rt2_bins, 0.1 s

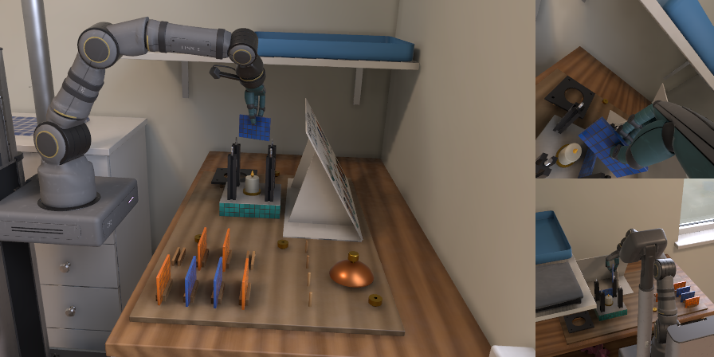R 519 107 1063, 0 0 -100, 30 95 0, 2, tips 13 31 105, 20 46 106, 5 45 105. Base. Camera 630 -1106 1344, -6 94 -34, 100 7 3

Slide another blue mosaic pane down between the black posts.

0 126 145 128 128 128 146 255 128 128 128 128 128 128 128 128 128 128 128 128
